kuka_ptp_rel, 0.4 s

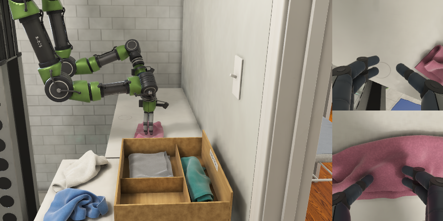R joints -11 9 86 38 -82 107, 523 -63 31, 0 0 -100, -12 -99 0, 50, tips 0 -34 146, 12 33 147, -12 33 146. L joints 6 -1 112 40 -94 117, 481 189 118, 2 -3 -100, 42 -91 4, 29, tips 0 24 145, 12 -23 146, -12 -23 147. Torso joints 706. Base. Camera 494 -1484 602, 7 94 -32, 100 -7 1

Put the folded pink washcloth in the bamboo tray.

R: PTP_REL {A1 -0.03, A2 -0.01, A3 -0.58, A4 0.05, A5 0.48, A6 -0.35}
L: GRIP(29.6)
